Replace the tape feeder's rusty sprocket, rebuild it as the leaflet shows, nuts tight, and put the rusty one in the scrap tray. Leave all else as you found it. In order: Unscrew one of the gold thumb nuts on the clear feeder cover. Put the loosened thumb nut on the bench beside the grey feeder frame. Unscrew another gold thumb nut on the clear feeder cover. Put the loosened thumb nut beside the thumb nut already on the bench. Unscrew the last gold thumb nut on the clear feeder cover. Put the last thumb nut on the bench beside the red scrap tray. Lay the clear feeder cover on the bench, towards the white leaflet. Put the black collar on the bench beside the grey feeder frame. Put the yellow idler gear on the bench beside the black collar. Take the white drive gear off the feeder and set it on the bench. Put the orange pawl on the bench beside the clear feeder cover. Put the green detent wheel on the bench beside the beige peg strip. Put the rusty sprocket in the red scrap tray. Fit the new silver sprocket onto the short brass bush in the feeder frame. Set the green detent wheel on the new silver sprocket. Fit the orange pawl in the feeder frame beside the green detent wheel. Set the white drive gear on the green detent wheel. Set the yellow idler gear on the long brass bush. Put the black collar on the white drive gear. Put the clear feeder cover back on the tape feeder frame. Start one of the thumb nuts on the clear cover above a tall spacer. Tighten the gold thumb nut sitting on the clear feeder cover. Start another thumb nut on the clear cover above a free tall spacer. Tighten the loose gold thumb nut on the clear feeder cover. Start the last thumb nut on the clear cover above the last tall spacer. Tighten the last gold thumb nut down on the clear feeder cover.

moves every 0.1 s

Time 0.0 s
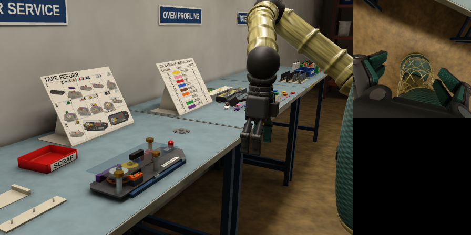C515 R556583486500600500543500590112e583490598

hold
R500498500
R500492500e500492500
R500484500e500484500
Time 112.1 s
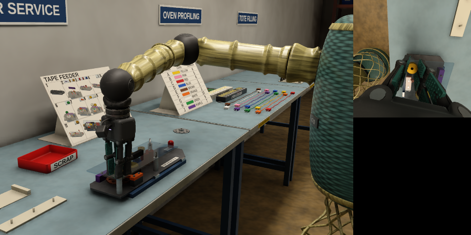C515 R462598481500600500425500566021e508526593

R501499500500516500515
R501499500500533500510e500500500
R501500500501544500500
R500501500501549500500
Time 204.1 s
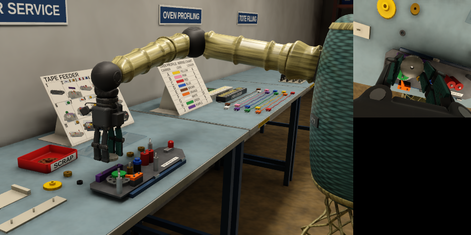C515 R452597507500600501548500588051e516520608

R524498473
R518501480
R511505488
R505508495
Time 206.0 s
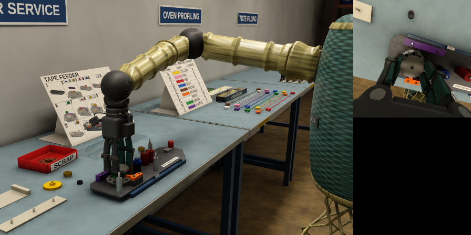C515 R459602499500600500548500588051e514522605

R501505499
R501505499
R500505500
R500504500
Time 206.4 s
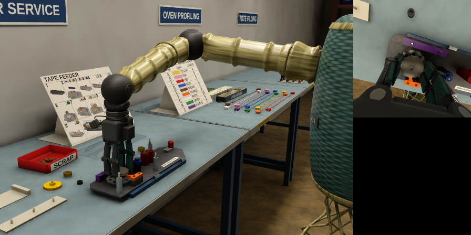C515 R459604499500600500548500588051e513523604

R500504500
R500504499
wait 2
R500500500
hold
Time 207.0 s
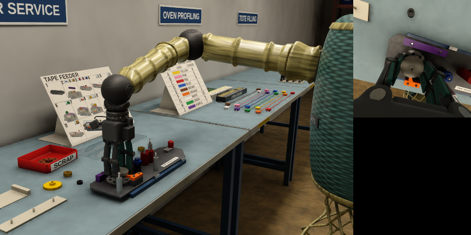C515 R459604499500600500548500588051e513523604

hold
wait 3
R500500499499500500515
R500500499499500500512
hold
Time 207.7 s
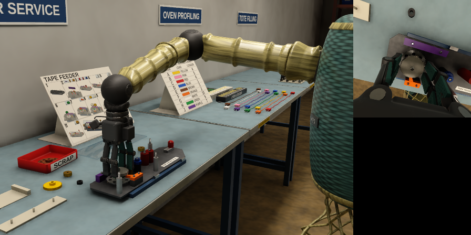C515 R459605499500600499548500588067e514523605

R501499500
R501493500
R499486500
R497481500
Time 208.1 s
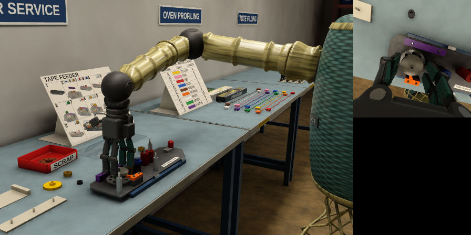C515 R459602499500600499548500588064e514521605

R493481500
R482488500
R471497500
R459502500
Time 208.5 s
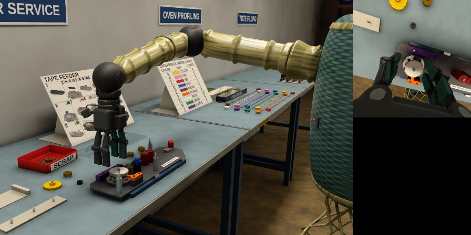C515 R451596499500600499548500588064e513519602

R450504501
R446504501
R445503502e484512468
R447504502e485513467
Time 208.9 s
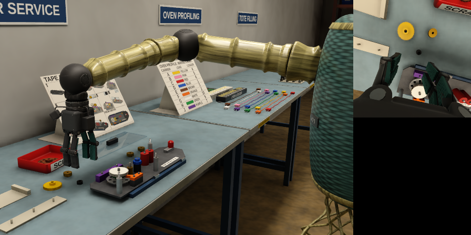C515 R428598499501600499548500588064e507523589

R451508501501500502500e487513467
R461517501
R472526501
R484525501
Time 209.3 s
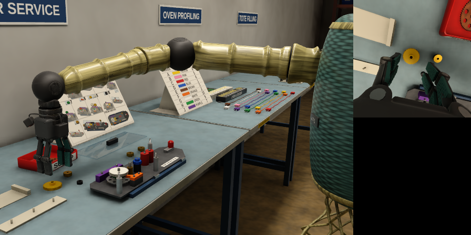C515 R411605498501600500548500588064e502530576

R494518500
R499508500
hold
hold
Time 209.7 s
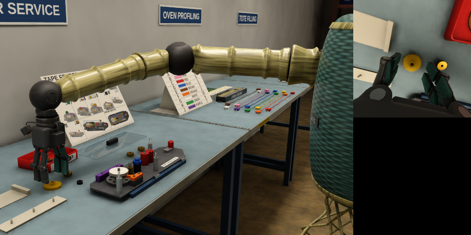C515 R409610498500600500548500588064e502533574

hold
hold
hold
R500505499500500500466
R500510499
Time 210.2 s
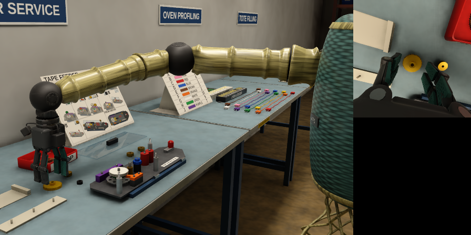C515 R409611498500600500548500588054e502533574

R500512500
R500510500
R501505500
hold
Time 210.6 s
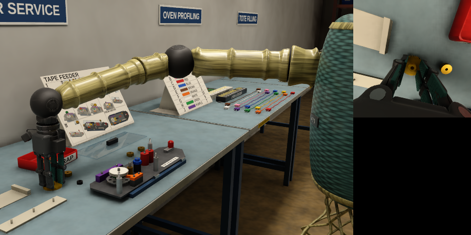C515 R409615498500600500548500588030e502536574

hold
hold
R500500500500500500478
hold
hold
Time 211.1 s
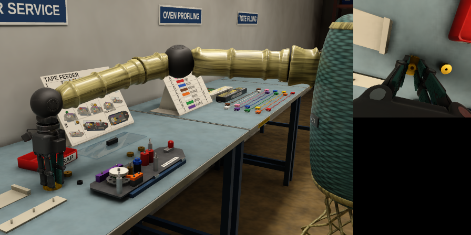C515 R409615498500600500548500588013e502536574

hold
hold
hold
R500494499
R500487499
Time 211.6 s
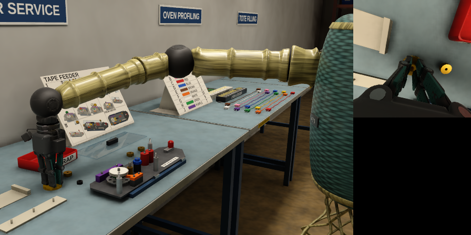C515 R409614498500600500548500588013e502535574

R503476500
R508468502
R519465504
R530468505
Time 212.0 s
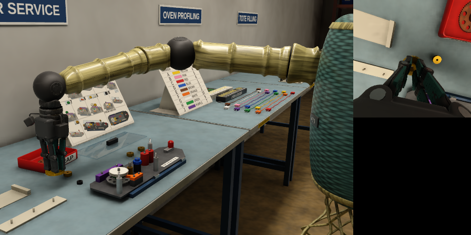C515 R413601499499600500548501588013e503527579

R540479507
R546490508
R548496508
R549497508
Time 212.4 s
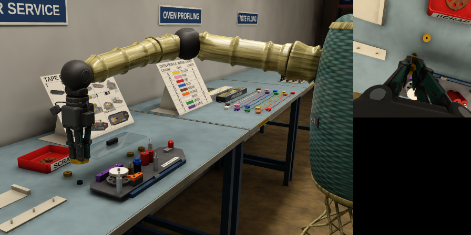C515 R432595503498600500548501588013e510521596

R550497509
R549497509e519497533
R547498508
R544499507
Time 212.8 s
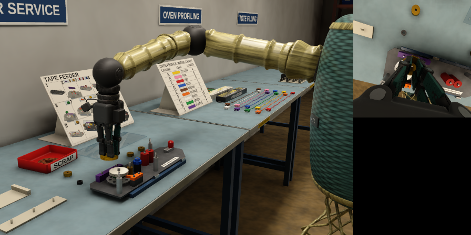C515 R453594508499600500548501588013e517518610

R536500506
R526502504
R515507502
R507510501
